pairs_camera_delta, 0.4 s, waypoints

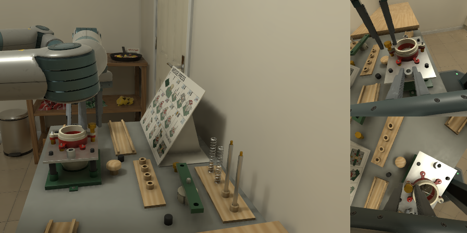R -263 24 966, -4 94 34, -85 15 -51, 35. L -347 30 1058, 18 82 -54, -97 5 -25, 24. Base. Camera 1326, 4 -94 -35

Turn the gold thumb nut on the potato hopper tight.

R: position x=+1 y=+1 z=+0 rotation rx=+0.3 ry=-1.0 rz=-0.6 grip=-7 | L: position x=+0 y=+1 z=+0 rotation rx=+0.1 ry=+0.1 rz=+0.0 grip=-9 | base forward=+0 left=+0 turn_left=+0.0
